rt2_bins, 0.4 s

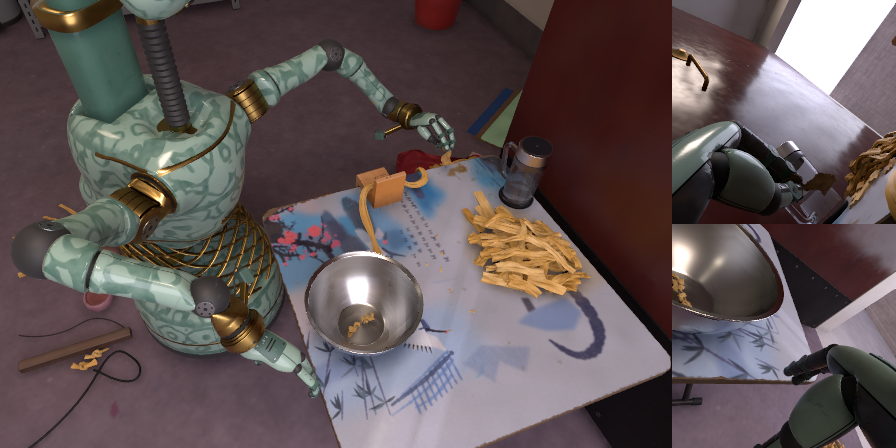R 428 -285 63, 0 0 -100, 100 0 0, 81, tips 13 -10 103, 18 89 104, 3 90 105. L 494 357 55, 81 -38 -44, -40 19 -90, 0, tips 12 -35 104, 17 -44 106, 3 -44 104. Camera 625 -537 789, -27 59 -76, 90 43 1

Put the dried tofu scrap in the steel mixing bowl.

0 128 128 128 128 128 128 0 128 128 128 128 128 128 128 128 128 134 122 153 141 157 129 255 128 128 128 128 128 128 128 128 128
